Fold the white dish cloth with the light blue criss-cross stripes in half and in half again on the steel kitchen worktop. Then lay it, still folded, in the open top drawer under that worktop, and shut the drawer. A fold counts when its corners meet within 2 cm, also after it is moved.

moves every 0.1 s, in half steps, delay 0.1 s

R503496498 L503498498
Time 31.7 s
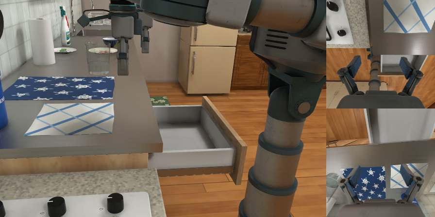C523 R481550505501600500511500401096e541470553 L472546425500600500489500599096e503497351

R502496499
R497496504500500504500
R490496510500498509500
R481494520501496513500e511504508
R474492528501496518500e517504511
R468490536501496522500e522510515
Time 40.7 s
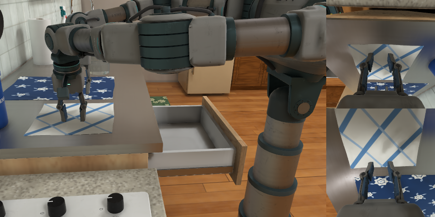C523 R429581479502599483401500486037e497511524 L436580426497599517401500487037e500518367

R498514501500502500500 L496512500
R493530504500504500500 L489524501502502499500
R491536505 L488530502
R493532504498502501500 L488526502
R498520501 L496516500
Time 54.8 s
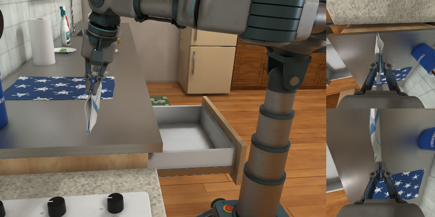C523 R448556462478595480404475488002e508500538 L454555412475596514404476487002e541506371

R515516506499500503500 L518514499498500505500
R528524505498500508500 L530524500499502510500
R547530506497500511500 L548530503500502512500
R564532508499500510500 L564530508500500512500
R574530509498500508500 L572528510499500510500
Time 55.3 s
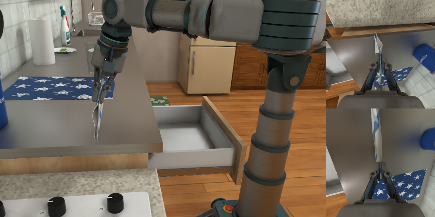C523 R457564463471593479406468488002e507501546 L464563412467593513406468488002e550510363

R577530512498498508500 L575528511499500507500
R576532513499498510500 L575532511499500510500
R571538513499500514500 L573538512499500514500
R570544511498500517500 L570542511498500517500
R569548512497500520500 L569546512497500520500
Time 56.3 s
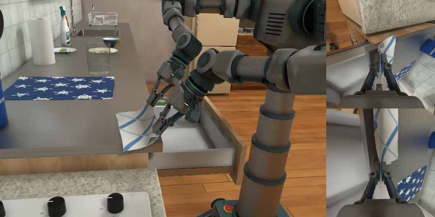C523 R494587468444579475421440490004e508513553 L500586416440579510420440490002e577522348

R531516506500500504510 L529516507
R519506505 L516508505
R512496505500500500518 L506502503
R509482504500502496500
R509470504501500490497
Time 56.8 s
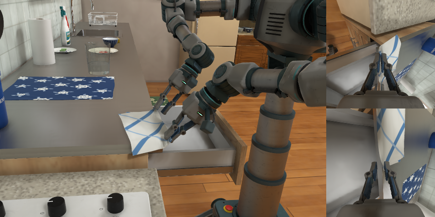C523 R499589469443578475421439490022e508515552 L504589417438578510422439490002e579523348

R506462503504500482500
R498462501505500472493
R485474497505500468500
R474486494506500465496
R469494494505500463500
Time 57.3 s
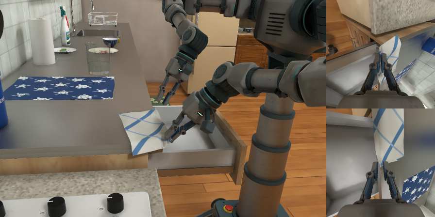C523 R497582468462590478410459488011e508507555 L504589417438578510422439490002e579523348

R468494495503500464500
R468494495504500466500
R471494493504500466492
R477494495504500470500
R480496497503500476500
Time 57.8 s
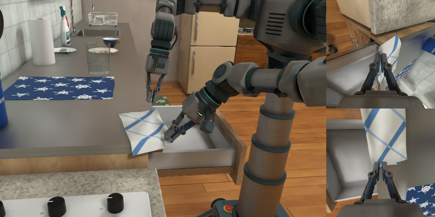C523 R487581466496598482401494487000e507509551 L504589417438578510421439490002e579523348

R490496499501500486500
hold
hold
hold
hold
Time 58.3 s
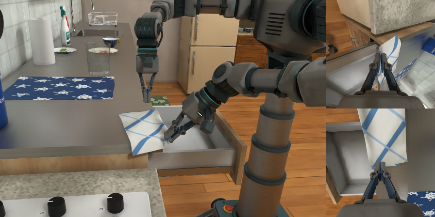C523 R486581465503598482401500487000e507510550 L504589417438578510422439490002e579523348

R501498506
R500498509 L501498506
hold
L500496504
hold
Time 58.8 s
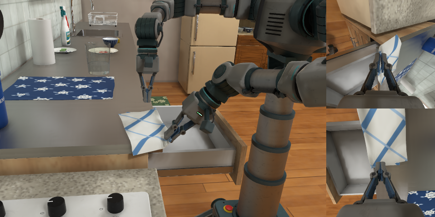C523 R486581466502598482401500487000e507510551 L504589417438578510421439490002e579524348

hold
R500502500
R494516497
R489528492
R489534492501500502500
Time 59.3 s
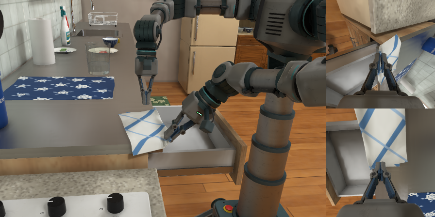C523 R484585465503598483401500487000e507513549 L504589417438578510422439490002e579524348

R494536494
R497524499
R502514503
R504506503
hold
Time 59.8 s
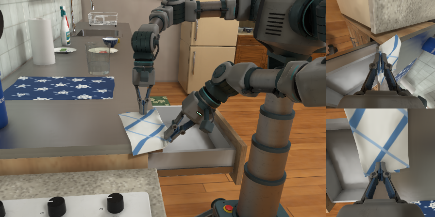C523 R483591464502599483401500488000e507516546 L504589417438578510422439490002e579524348

R503500501
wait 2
R504498503
R508498507
R512500509
R515500510
R517500509
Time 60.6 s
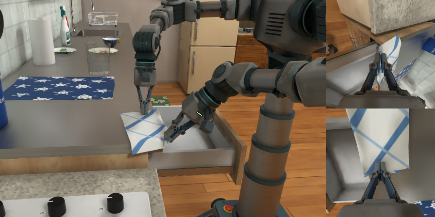C523 R485591465502599483401500487000e507516548 L504589417438578510421439490002e579524348

R515500510
R515500510
R515500510
R515500510
hold
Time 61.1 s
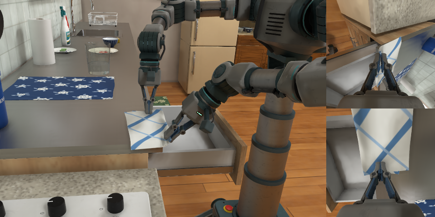C523 R489591467502599483401499487000e507516551 L504589417438578510422439490002e579524348

R505500504
hold
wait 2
R502482503
R504464503
R506448503
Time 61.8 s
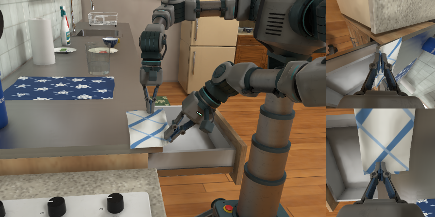C523 R489589467502599483401500487000e507514551 L504589417438578510421439490002e579524348

R507442505
R506462503
R504484503
hold
hold
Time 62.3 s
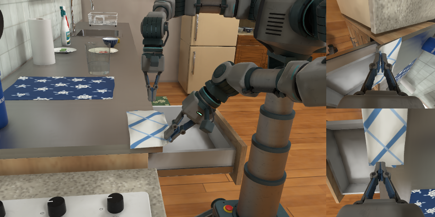C523 R490580468502599483401500487000e507510553 L504589417438578510422439490002e579524348

R494502506490500499500
R486508508477500496500
R480512513470500496500
R476514515465500494500
R476516514463500495500
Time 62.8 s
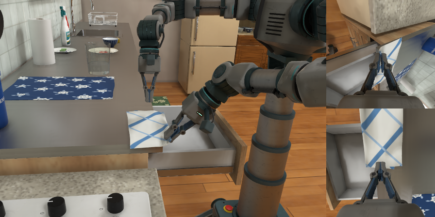C523 R486583469504594467401500488000e509517563 L504589417438578510421439490002e579524348

R476514514463500495500
R477514513463500495500
R477514513463500495500
R479512512469500497500
R483510511474500498500
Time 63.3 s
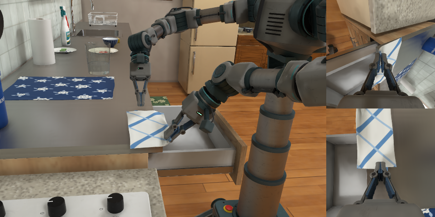C523 R479588472508577437401500487000e515532574 L504589418438578510421439490002e579523348

R492504507484500500500
hold
hold
hold
hold
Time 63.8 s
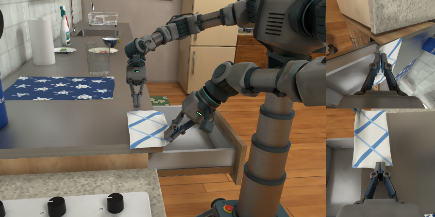C523 R478589473509571430401500487000e517535576 L504589417438578510422439490002e579523348

R501498502
R505504497
R509510495
R507512496
R504508500
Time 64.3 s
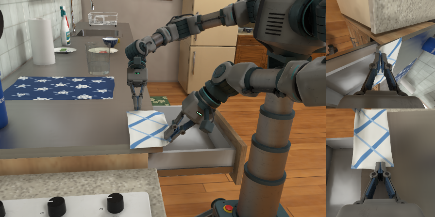C523 R478591472509571430401500487000e517536575 L504589417438578510421439490002e579523348

R504504503
hold
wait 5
R501502502
R496502500502498499500
R491502496502496499500
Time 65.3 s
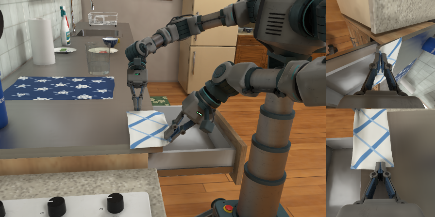C523 R478591472509571430401500487000e517537574 L504589418438578510422439490002e579524348

R488502495500494500500
R488502495500494500500
R489502497500496500500
R486502496500496500500
R486502496500496500500
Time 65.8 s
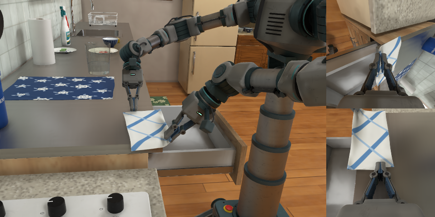C523 R474591470513570430402500482000e516538569 L504589418438578510422439490002e579524348

R488502495501496502500
R489502497503496501500
R492502498
R496502500500498500500
hold
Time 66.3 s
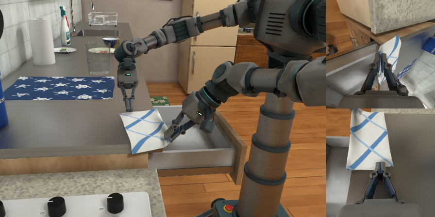C523 R472591469515571431402500479000e514538566 L504589417438578510422439490002e579523348

hold
L503496501501500502510
L503494501501500502515
L505490502
L505486502499500498511
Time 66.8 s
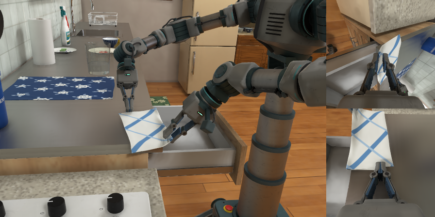C523 R471591469515571431402500479000e514538565 L504588417438577510422438490017e580523348

L508474502501500493500
L509464509504502486496
L503464519512504480500
L492468532518504474493
L484478541521506472500
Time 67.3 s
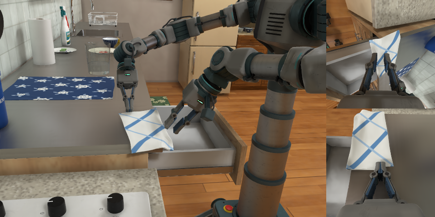C523 R472591469515571431402500479000e515538565 L505580421450585518414451487014e578519348

L477488545522506474496
L475492546525506475500
L475492546526506477500e454496521
L475490546526506477500e456494520
L475492546526506477490
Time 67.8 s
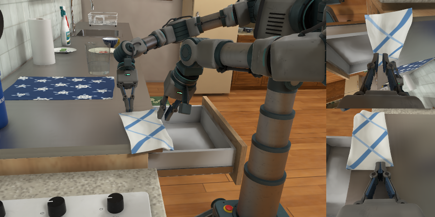C523 R471591469515571431402500479000e515538565 L497578434474587542403479484008e566517353

L475492546526506477500
L474492549526506477500
L472500557524506482500
L469510568525504488500
L466522574523502496500
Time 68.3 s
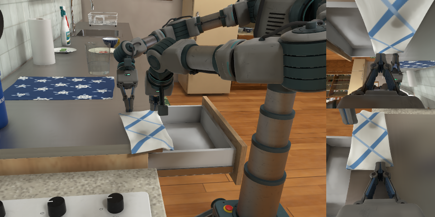C523 R471591469515571431402500479000e515538566 L490579447491579561401499487000e554523361

L466530576522500502500
L477532558515500503500
L488526536508498502500
L495514516504498503500
hold
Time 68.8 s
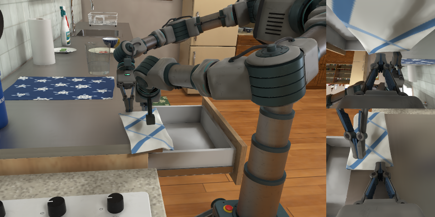C523 R471591469515571431402500479000e515538566 L484586460491571570401500487000e547532369

hold
hold
L501498502
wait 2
L500498500
hold
L501498502
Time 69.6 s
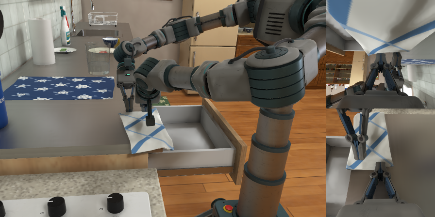C523 R471591469515571431402500479000e515538566 L484586460490571570401499487000e547532369

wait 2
L501502502
L501508502
L503510501
L503508501
R504500503
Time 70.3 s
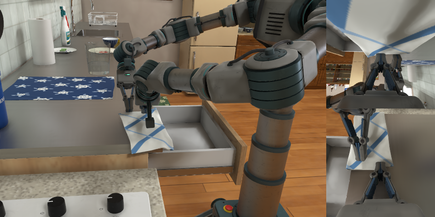C523 R471591469515571431402500479000e515538566 L484588460490571570401499487000e548533370

hold
R503502501 L501498502
hold
L503500501
hold
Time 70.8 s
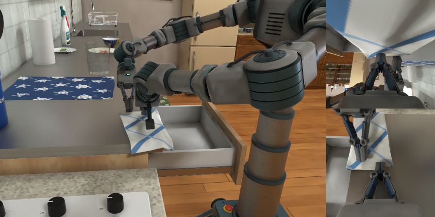C523 R471591469515571431402500479000e515538566 L484589460490571570401499487000e547534370

hold
hold
L501498502
hold
hold
L503500501
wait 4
L504498503
L509500504
L512498505
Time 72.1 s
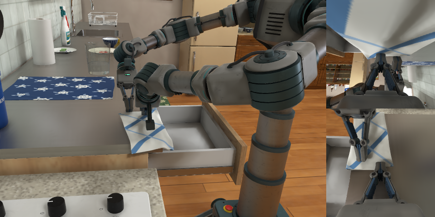C523 R471591469515571431402500479000e515538566 L484590460490571570401499487000e548534370

L515498506
L515500506
L515498506
L515498506
L515498506
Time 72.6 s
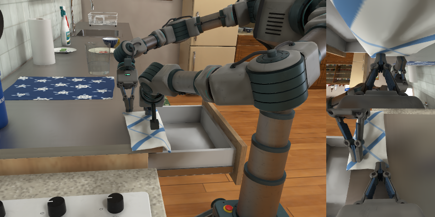C523 R471591469515571431402500479000e515538566 L488590461490571570401499487000e549533368

L515498506
L514498504
L511498503
hold
hold
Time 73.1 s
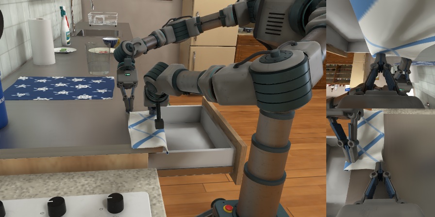C523 R471591469515571431402500479000e515538566 L491590462490571570401499487000e550533368

hold
hold
L502482499
R504500503 L503466494499502503500
R505496504503502501500 L501464481501508511500
R505492504505504502500 L502470471502514520500
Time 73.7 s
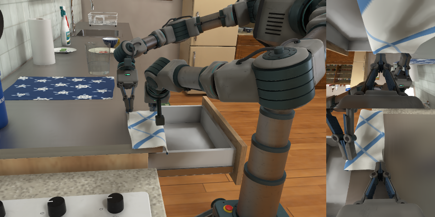C523 R472591469514572432402500480000e515537566 L491584459489570571401494491000e551531365

R504486507505504502500 L502478462502518524500
R504482507505504502500 L502484458502520529500
R504480507507506501500 L503486455503520530500
R506482506507504501500 L503484455503520530500
R506482506505504502500 L502486458503520530500
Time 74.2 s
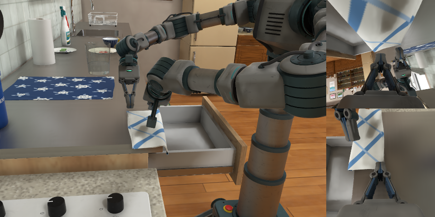C523 R472587471511576436401500484000e514533568 L491580447484564575406467508000e561532359

R506482506505504502500 L502486458503520530500
R505482509508504502500 L503486455502522529500
R507482508508504502500 L502488453500522530510
R508486507510502501500 L502494451501520531500
R509488509514502501500 L505498447503520530520
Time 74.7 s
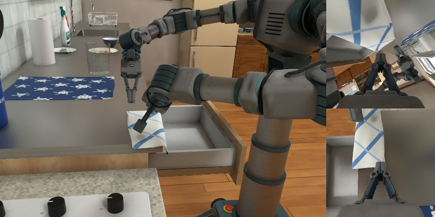C523 R473584472507580441401500487000e513528570 L491578435482559579420444523009e570533354

R512490509515500503500 L506500444503520530500
R514490508515500503500 L506502442503522530509
R512490509517500502500 L506502442501522531500
R512490509517500502500 L505502443500520530512e511502496
R513490511517500502500 L505502443502520529500
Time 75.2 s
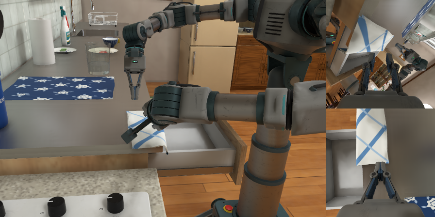C523 R476582474505589454401500488000e511521568 L492579418482552584445424535038e577535351

R513490511517500502500 L506502444503520530512
R512490509514500501500 L507504446501520531500
R511492508513500502500 L506506453501520531508
R507494508510500501500 L502508471501518527500e493534516
L499510494501518522500e491564530
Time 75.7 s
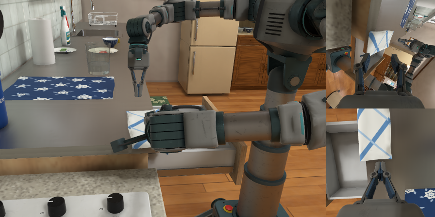C523 R478580476504594466401500488000e510516566 L492581405485545588474412540056e579539352

R502496503 L501514502501514518504e496594546
L501514502500510516500e497602557
L502510499501508513500e492594564
L497504504499510514500e473600591
L501508502500506512500e462604617
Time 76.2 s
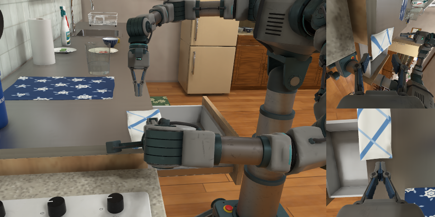C523 R478580476504594466401500488000e510516566 L492585404489542590495409541060e578565368

L505514502e470570590
L505508504499500498500e483526539
hold
hold
hold
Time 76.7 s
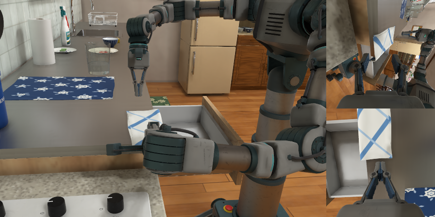C523 R478580476504594466401500488000e510516565 L493587404489542590495409541060e575574380

hold
L502494503
hold
hold
hold
R517498497503502510500 L505514509500488504500
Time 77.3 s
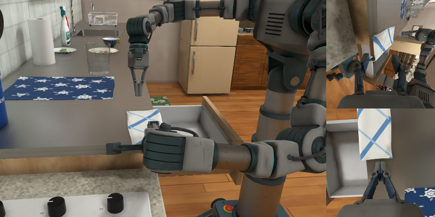C523 R478580476504594466401500488000e510516565 L493586404489542590495409541060e575574380

R531498494506502519500 L506532519499478507500
R544498492510504526500 L508530530498480505500
R549500489510506531500 L503516539500488504495
R550502486511506533500 L497506540499494503500
R551502488511506533500e492476461 L495498532500498500480
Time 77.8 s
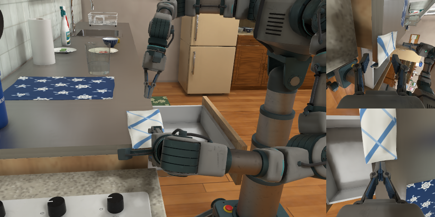C523 R489581472479595475403476491000e509510563 L493593412475541587493409541055e584581385

R551500488511506533500 L500490516
R551498488509506534500 L503486501500500500471
R550498486509506534500 L504486495
R550500486511506533500 L504488495500500500468
R548502487511506533500 L503492498
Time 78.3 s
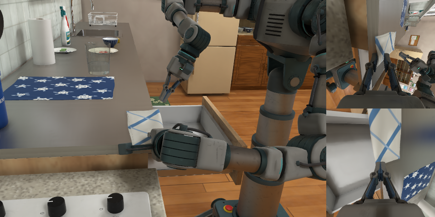C523 R502581468449585486415448491000e507507547 L493591412475541587493409541010e584581384

R545506486508504535528 L502492499
R540514485503504535500 L502492503
R531524483501504534540 L502490503
R525530479498502533540
R521532479496500534540
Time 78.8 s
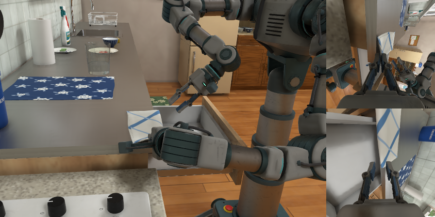C523 R512587462422562491438422492058e510515524 L493590412475541587493409541002e584581384

R520528482496500530531
R516522487495500523500
R510512492496500514500
R504502500500500504500
hold
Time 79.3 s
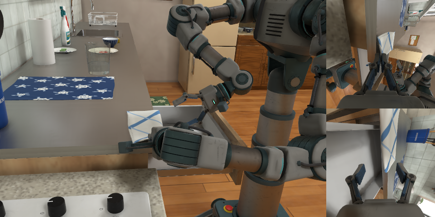C523 R514592459414550490451413494080e514523513 L493590412475541587493409541002e584581384

hold
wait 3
L504498503
hold
hold
hold
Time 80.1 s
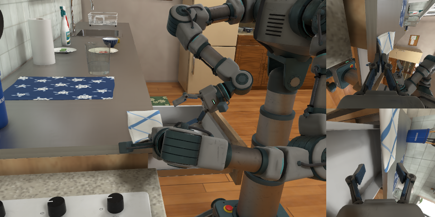C523 R514592459414550490450413494080e514522513 L493590412475541587493409541002e584581384

L501484506488500500500
L500472512477500496500
L499464519469500494500e483480486
L498462526467500493500
L496466534465500494500
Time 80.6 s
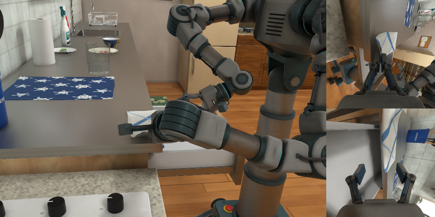C523 R514592459414550490450413494080e514522513 L492583417477562575489422562002e581577381

L495470537462500494500
L495470537462500494500
L495468537464500493500
L495470537465502494500e444460490
L495474537463502495500e444446481
